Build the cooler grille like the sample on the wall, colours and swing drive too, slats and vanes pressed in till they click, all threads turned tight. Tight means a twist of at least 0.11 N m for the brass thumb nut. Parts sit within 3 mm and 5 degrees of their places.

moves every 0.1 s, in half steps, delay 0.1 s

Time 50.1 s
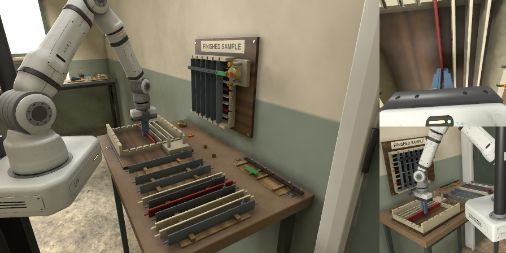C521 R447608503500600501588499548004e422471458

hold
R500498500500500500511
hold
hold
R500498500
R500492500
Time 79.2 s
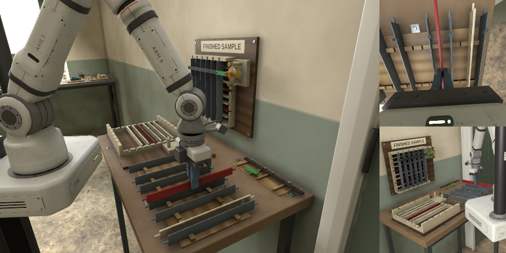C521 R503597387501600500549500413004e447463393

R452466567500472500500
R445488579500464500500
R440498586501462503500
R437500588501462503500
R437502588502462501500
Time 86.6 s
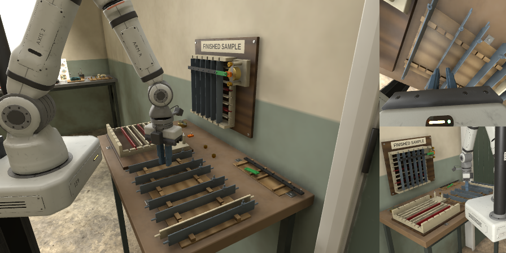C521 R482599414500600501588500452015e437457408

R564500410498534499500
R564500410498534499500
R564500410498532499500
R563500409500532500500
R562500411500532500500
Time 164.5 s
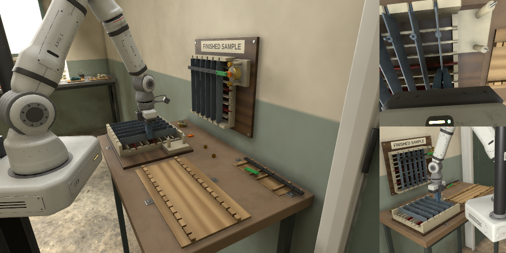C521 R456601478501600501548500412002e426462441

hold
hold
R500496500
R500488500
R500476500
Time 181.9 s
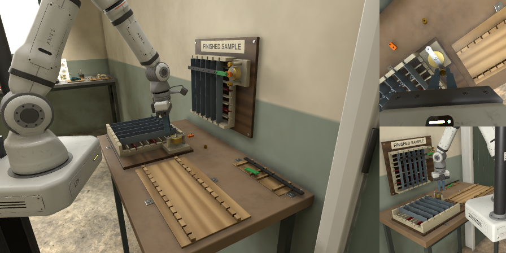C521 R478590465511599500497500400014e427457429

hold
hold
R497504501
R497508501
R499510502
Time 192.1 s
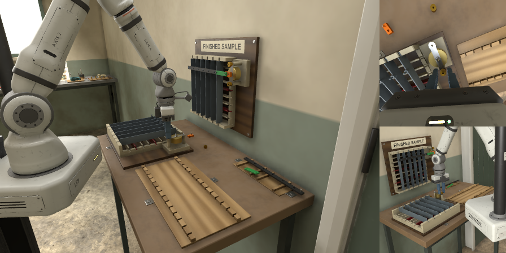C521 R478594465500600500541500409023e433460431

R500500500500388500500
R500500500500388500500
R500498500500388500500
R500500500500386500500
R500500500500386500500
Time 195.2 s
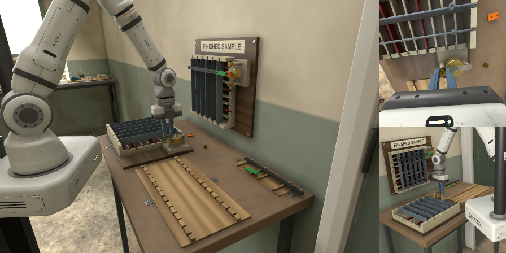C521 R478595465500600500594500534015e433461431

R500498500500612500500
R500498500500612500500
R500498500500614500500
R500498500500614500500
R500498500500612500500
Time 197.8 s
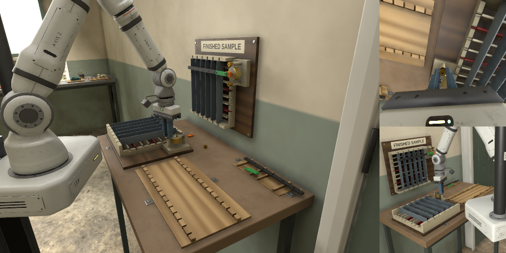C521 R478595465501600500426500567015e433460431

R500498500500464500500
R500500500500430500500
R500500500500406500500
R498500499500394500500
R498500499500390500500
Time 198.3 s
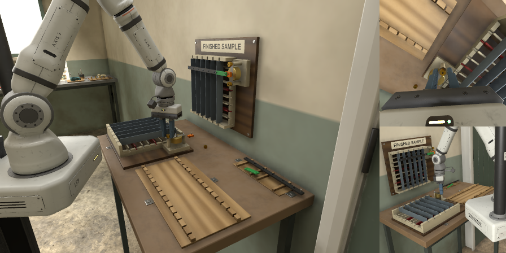C521 R478594465501600500404501529023e433460431

R500500500500388500500
R500498500500388500500
R500498500500388500500
R500500500500388500500
R500500500500386500500
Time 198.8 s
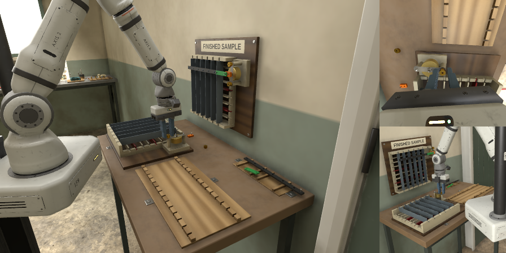C521 R478594465501600501426501432023e433460431

R500500500498386499500
R500500500498388499500
R499500502499388502500
R500500500499388502500
R500500500500388500500
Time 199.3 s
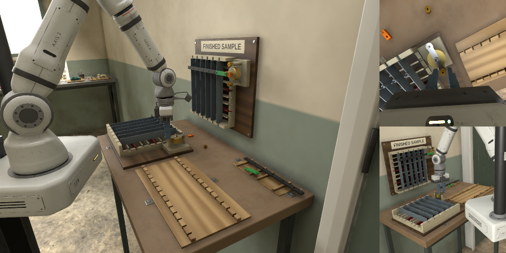C521 R478594465500600500521500402023e433460431

R500500500500388500500
R500498500500386500500
R500498500500386500500
R500500500500388500500
R500500500500388500500
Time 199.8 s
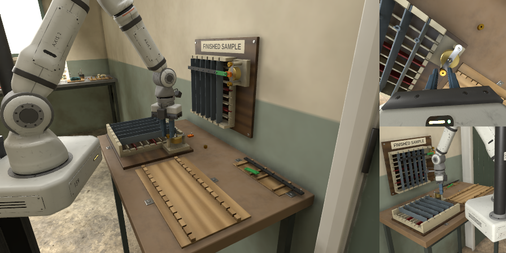C521 R478594465500600500598500480023e433460431

R500500500500388500500
R498500499500388500500
R498500499500388500500
R500500500500386500500
R500498500500386500500
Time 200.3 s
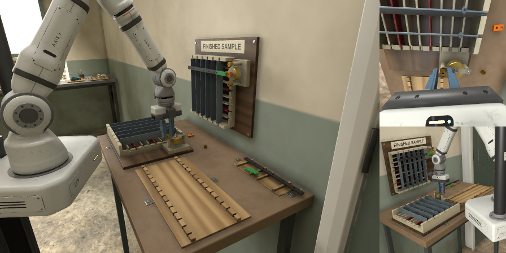C521 R478595465500600500567500574023e433461431

R500498500500388500500
R500500500500388500500
R500500500500392500500
R500500500500414500500
R500500500500442500500
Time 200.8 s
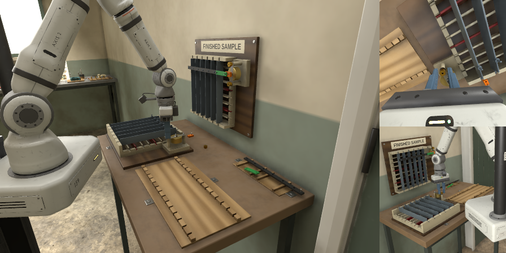C521 R478594465500600500481500598023e433461431

R500500500500470500500
hold
hold
R500500500500502500489
R500500500500508500500
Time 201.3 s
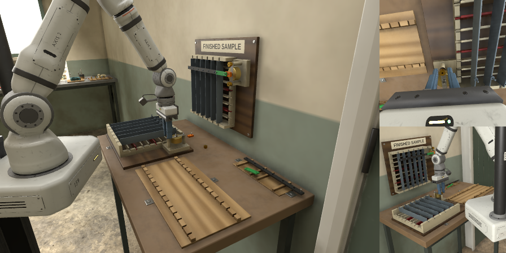C521 R478594465500600500455500589023e433461431

R500500500500536500500
R500498500500568500500
R499498502501592498500
R500498500501606498500
R500498500500612500500
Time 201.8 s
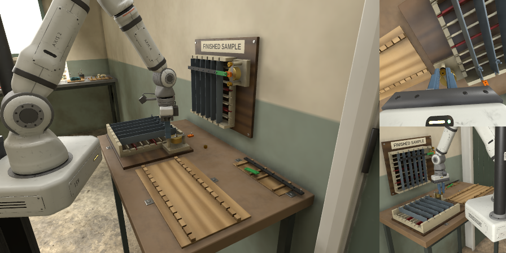C521 R478595465500600500497500600015e433460431

R500498500502614501500
R500498500500614500500
R500498500500612500500
R500498500500612500500
R500498500500612500500
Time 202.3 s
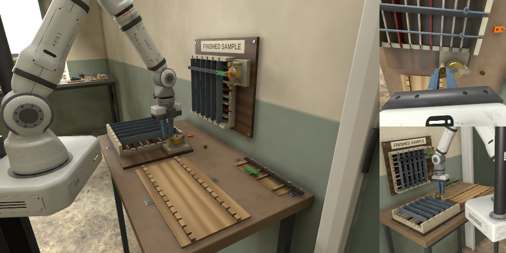C521 R478595465500600500585500553015e433461431

R500498500500612500500
R500498500500614500500
R500498500500614500500
R500498500500612500500
R500498500500612500500
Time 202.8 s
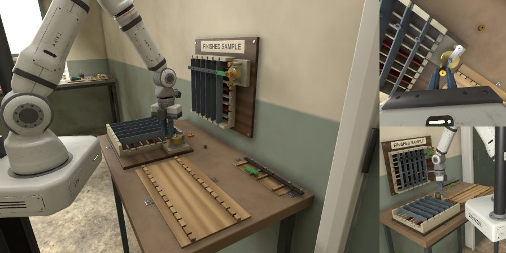C521 R478595465500600500588500453015e433461431

R500498500500612500500
R499498502500614500500
R499498502500614500500
R499498502500612500500
R499498502501612498500
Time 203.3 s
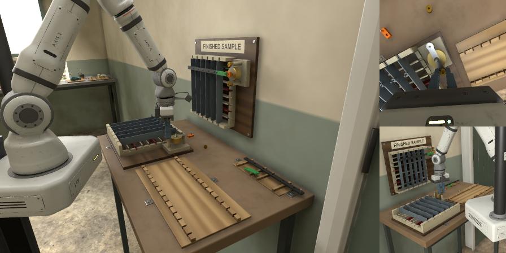C521 R478595465500600500504500400015e433461431

R499498502501612498500
R499498502500612500500
R499498502500612500500
R499498502500614500500
R499498502503614499500
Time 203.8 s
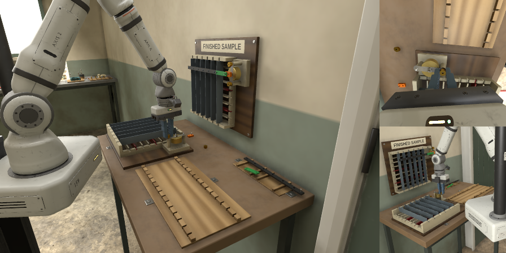C521 R478595465500600500416500446015e433461432

R499498502503612499500
R499498502500612500500
R499498502500608500500
R499498502500586500500
R499498502500558500500
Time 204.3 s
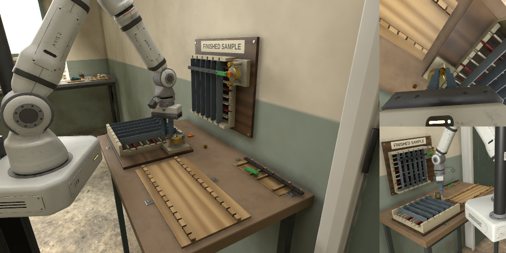C521 R478595465500600500411500545015e433461431

R500498500500530500500
hold
hold
hold
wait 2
R500496500
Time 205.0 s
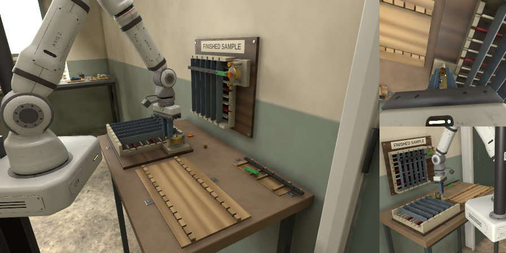C521 R478595465500600500426500567015e433461431

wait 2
R500496500500500500510
R500496500500494500508
R500496500500464500500
R498496499500432500500
R498500499500408500500
R500502500500394500500
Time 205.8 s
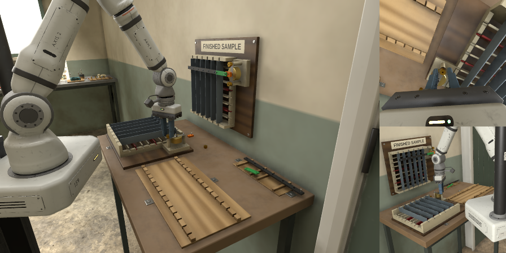C521 R478594465500600500411500546023e433460431

R500500500500388500500
R500500500500388500500
R498500499500388500500
R498500499500388500500
R500498500500388500500
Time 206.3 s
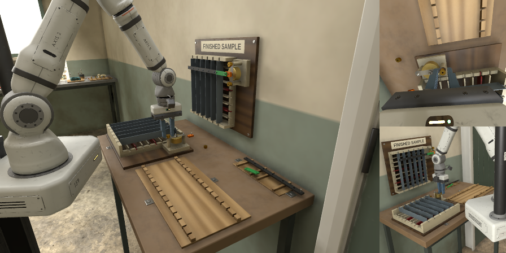C521 R478594465501600500414501449023e433460431

R500498500499388502500
R500500500499386502500
R500500500500386500500
R500500500500388500500
R500500500500388500500
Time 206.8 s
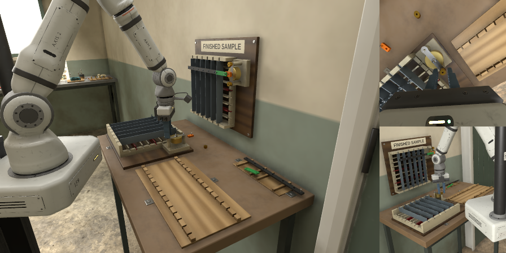C521 R478594465500600500501500400023e433460431

R500500500500388500500
R500500500500388500500
R500500500500386500500
R500500500500386500500
R500500500500388500500
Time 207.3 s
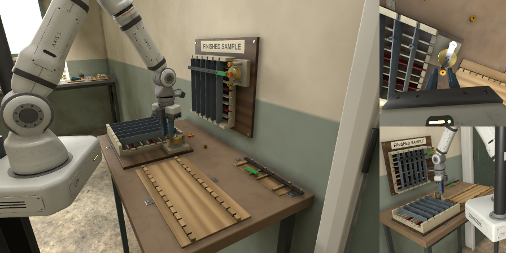C521 R478594465500600500592500460023e433460431

R500498500500388500500
R500498500500388500500
R500500500500388500500
R500500500500388500500
R500500500500386500500
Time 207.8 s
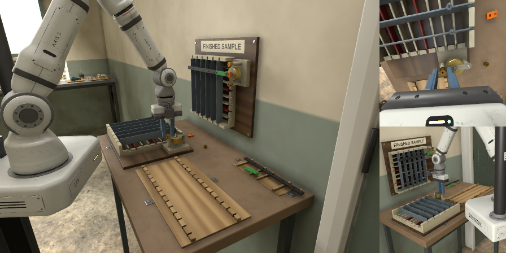C521 R478594465500600500587500550023e433460431

R500500500500386500500
R498500499501388498500
R498500499501388498500
R500498500500392500500
R500498500500414500500
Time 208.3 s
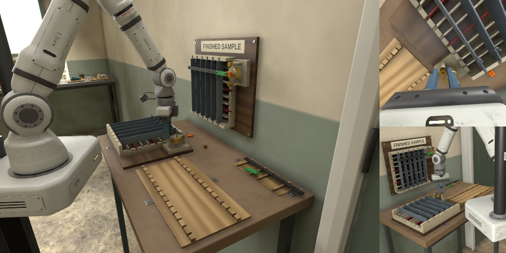C521 R478594465501600500501500600023e433460431

R500500500500442500500
R500500500500470500500
hold
hold
hold
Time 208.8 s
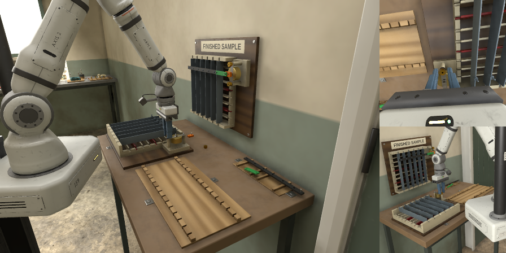C521 R478594465500600500455500589023e433460431

R500500500500502500489
R500500500500508500500
R500500500500536500500
R498500499500568500500
R497500501500592500500
R499498502500606500500
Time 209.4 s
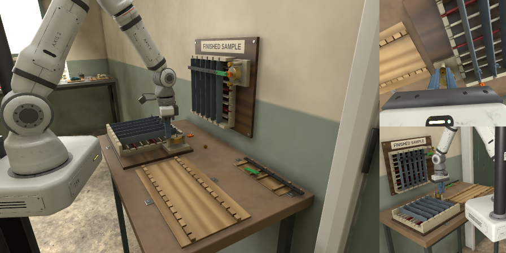C521 R478594465501600500488500599015e433460431

R499498502500612500500
R499498502500612500500
R499498502500612500500
R499498502500614500500
R499498502500614500500
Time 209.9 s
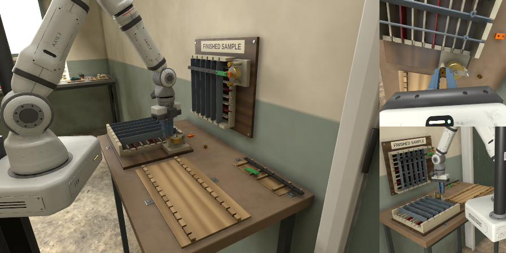C521 R478594465500600500579500561014e433460431

R499498502502612501500
R499498502502612501500
R499498502500614500500
R499498502500614500500
R499498502500612500500
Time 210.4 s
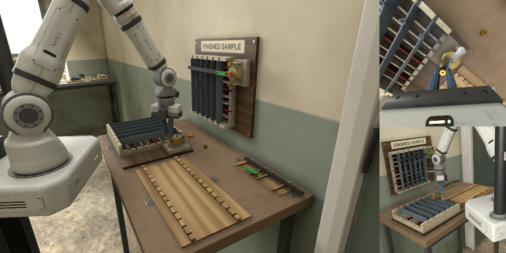C521 R478594465500600500593500462014e433460431

R499498502500612500500
R500498500500612500500
R500498500501614498500
R500498500501614498500
R500498500500612500500
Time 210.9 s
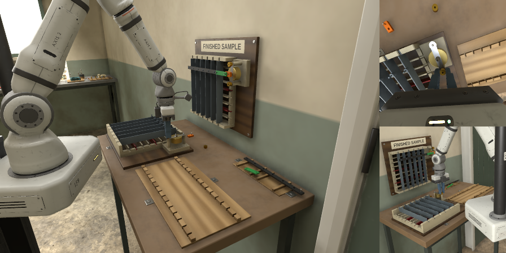C521 R478594465501600500514500401015e433460431

R500498500500612500500
R500498500500614500500
R500498500500614500500
R500498500500612500500
R500498500501612498500
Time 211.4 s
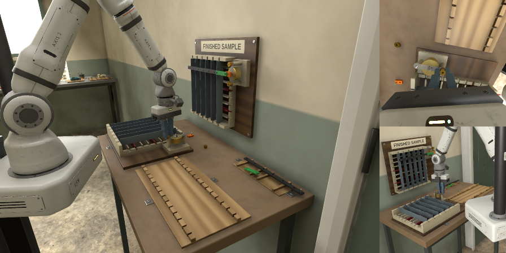C521 R478594465500600500415500447014e433461431

R500498500501612498500
R500498500500614500500
R500498500500614500500
R500498500500608500500
R500498500501586498500
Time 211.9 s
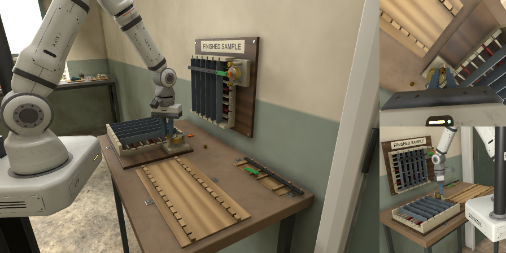C521 R478594465500600500407500537014e433460431

R500498500501558498500
R500498500500530500500
hold
hold
R500498500500498500509
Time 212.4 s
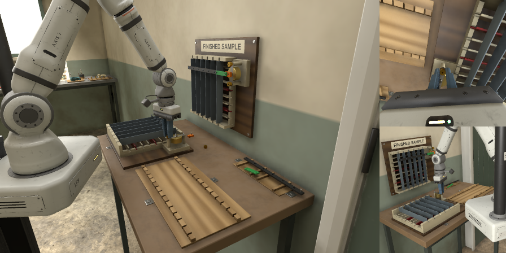C521 R478594465500600500427500568014e433460431

R500498500500494500500
R498498499500466500500
R498500499500432500500
R499500502500408500500
R500500500500396500500
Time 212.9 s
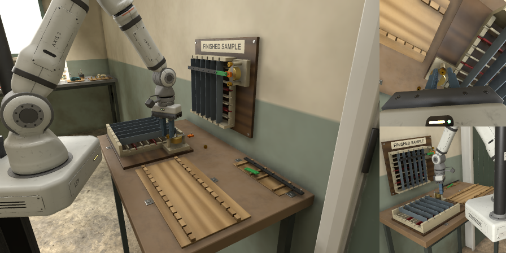C521 R478594465500600500408500539023e433460431

R500500500500390500500
R500500500500388500500
R500500500500388500500
R500500500500390500500
R498500499500390500500
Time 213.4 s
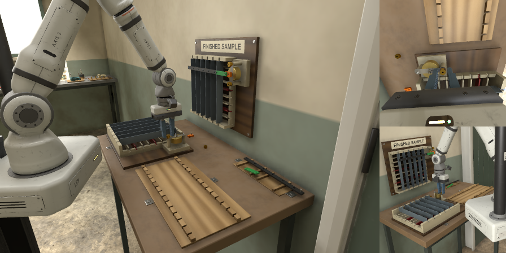C521 R478594465501600500418501443023e433460431

R498498499500388500500
R500498500500388500500
R500500500500390500500
R500500500500390500500
R500500500500388500500
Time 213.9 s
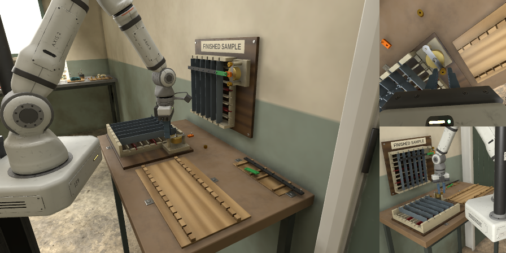C521 R478594465500600501507501400023e433460431

R500500500498388499500
R500500500498394499500
R500500500500416500500
R500500500500442500500
R500500500500470500500
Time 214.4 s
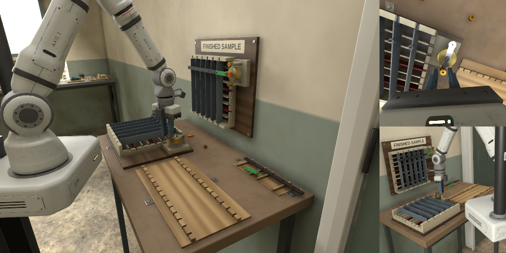C521 R478594465501600500584500447023e433460431

hold
hold
R500498500500502500477
R500498500500506500500
R500500500500532500500
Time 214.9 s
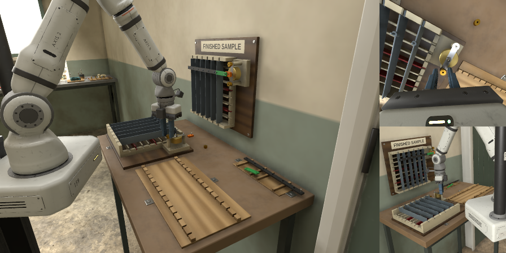C521 R478594465500600500586500449023e433460431

R500500500500560500500
R498500499500582500500
R498500499500594500500
R498500499500598500500
R497500501500594500500
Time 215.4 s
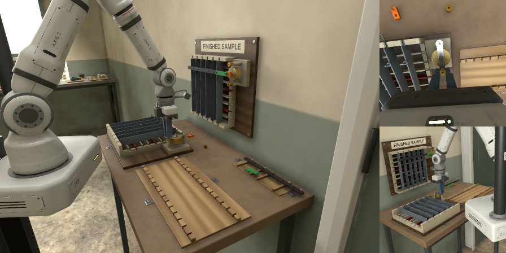C521 R478594465501600500529500404014e433460431

R497500501500574500500
R497500501500552500500
R497500501500540500500
R497500501502538501500
R497500501502536501500
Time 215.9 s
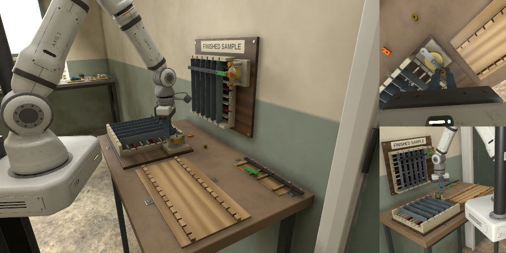C521 R478594465501600500481500402014e433460431

R497500501500536500500
R497500501500538500500
R497500501500538500500
R497500501500536500500
R497500501502536501500
